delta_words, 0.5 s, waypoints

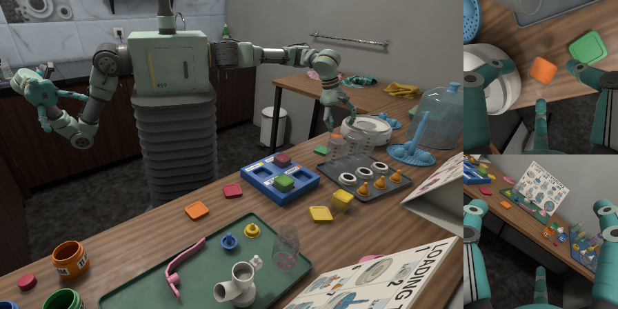R -520 283 742, 76 7 -64, -64 -6 -77, 142, tips 0 -82 147, 71 41 147, -71 41 147. L 417 426 929, 33 94 -12, -73 17 -66, 77, tips 0 46 147, 40 -23 146, -40 -23 147. Base. Camera 528, 0 52 85, 100 -1 0

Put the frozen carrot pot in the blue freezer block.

R right 0 tipaway 0 L right 11 down 62 away 8 ccw 6 open 1t500501500i500501501m500500500 B500500500
